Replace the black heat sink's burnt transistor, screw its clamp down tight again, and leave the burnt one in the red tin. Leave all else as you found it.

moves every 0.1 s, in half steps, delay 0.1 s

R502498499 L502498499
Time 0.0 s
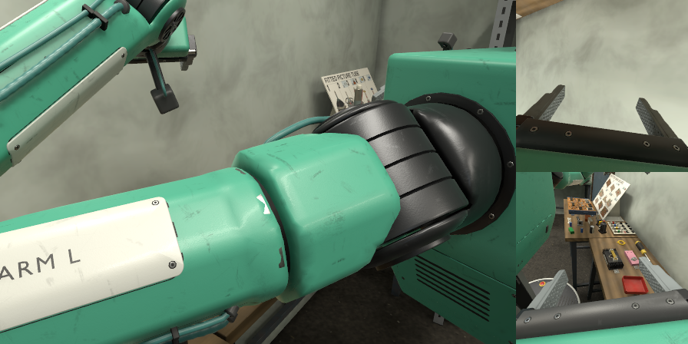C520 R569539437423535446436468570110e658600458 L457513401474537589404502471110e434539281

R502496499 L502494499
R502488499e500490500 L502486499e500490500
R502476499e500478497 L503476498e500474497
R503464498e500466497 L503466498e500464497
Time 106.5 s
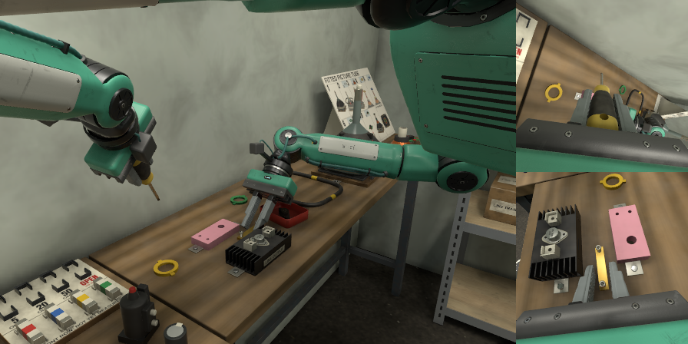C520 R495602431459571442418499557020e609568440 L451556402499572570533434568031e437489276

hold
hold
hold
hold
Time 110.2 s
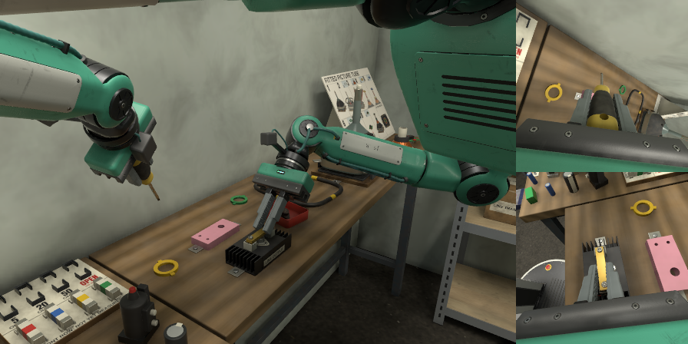C520 R501591411458571443420500560013e615572433 L451556402499572570533434568031e437489276

R502504499
R503506500
hold
R503498500
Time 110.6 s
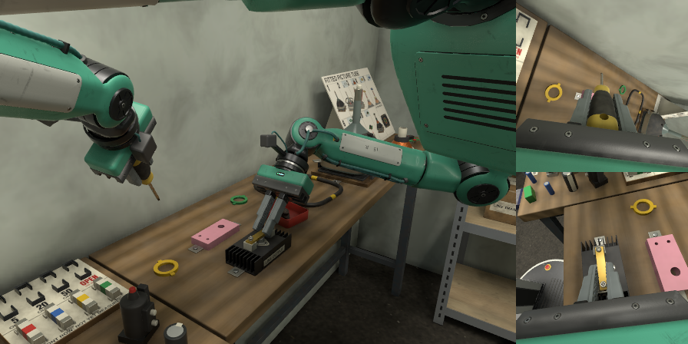C520 R501592411458571443420500560013e615572433 L451556402499572570533434568031e437489276

hold
hold
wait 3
R503498500500502500511 L510496500498502501500
R503496500 L518494501494504502500
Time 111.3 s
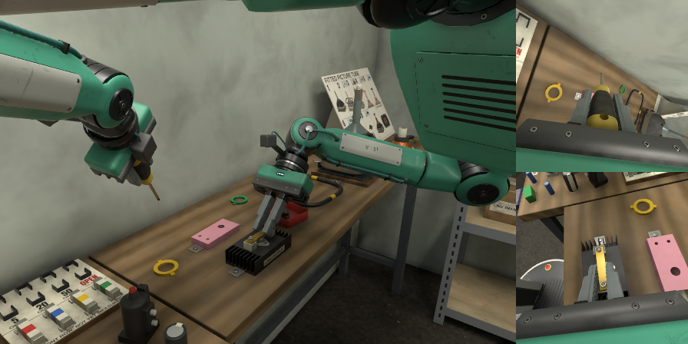C520 R501592411458571443420500560013e615572433 L451556402499572570533434568031e437489276

R503488500 L531492502488510504500
R506478501 L542490504482514506500
R513462511 L555488504476518508500
R524450522500502503500 L562486504471520508500
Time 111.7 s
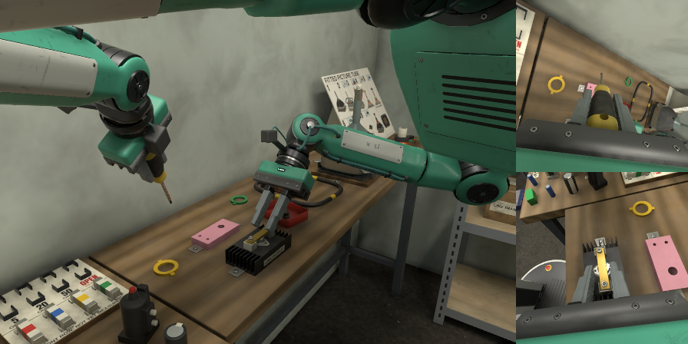C520 R501589411458571444420500560024e615572434 L458555403502579562541443572031e435492280

R543458525498514504500 L567486503471522508500
R561474522495526504500e575514485 L567486503471522508500
R568486515494532505500 L567484503471520508500
R564490513495534506500 L564484503471520508500
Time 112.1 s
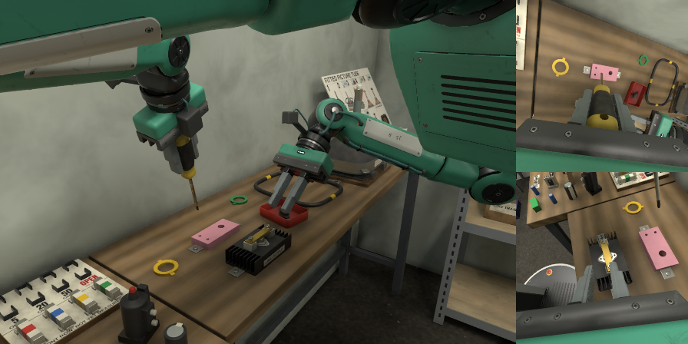C520 R511582417449569448429500570024e625573435 L472552403505590543556462574031e431500293

R557494513495530506500 L562486504471522508500
R548496512496526505500 L562486504471522508500e490520611
R535496507497518502500 L564484503471520508500
R521496502498510501500 L561482502471520508500
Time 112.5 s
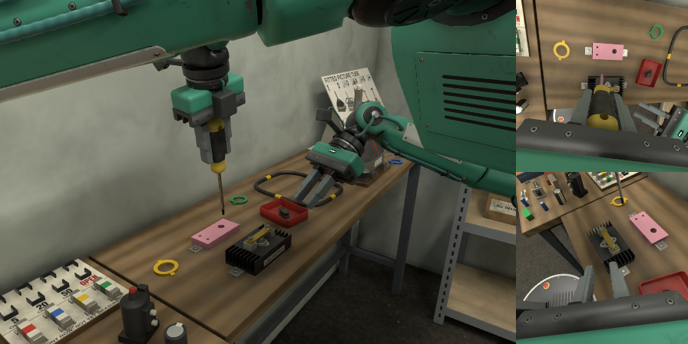C520 R522580419436565459445499584024e643575428 L485550404504597522569481570031e428507314

R511498502 L558486502473520507500
L554492503475518506500
R502498499 L538514502484512505500
L522534499490508503500
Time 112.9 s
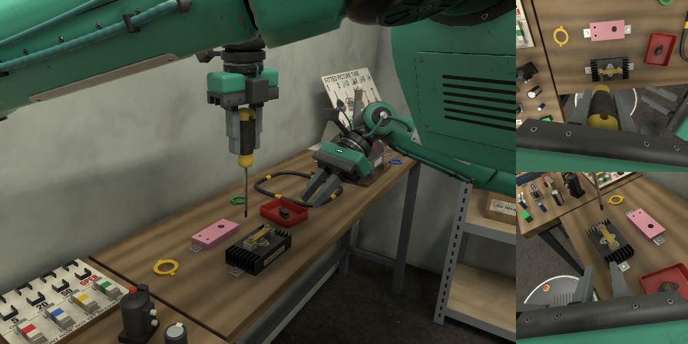C520 R524580420434564460448500585024e647575426 L496548404501600503579498561031e430509338

L509536496
L503526498500506500500
L502514499502534499500
L502504499500560500500
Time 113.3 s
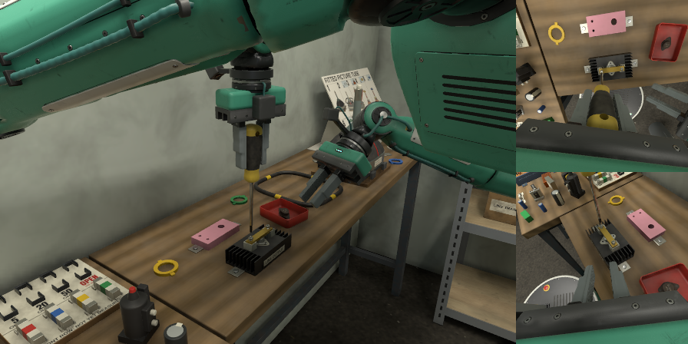C520 R524580420435564460448500585024e647575426 L498555404500600500583500556031e431513342

L503498500500546500500
hold
L502498499500502500500
hold
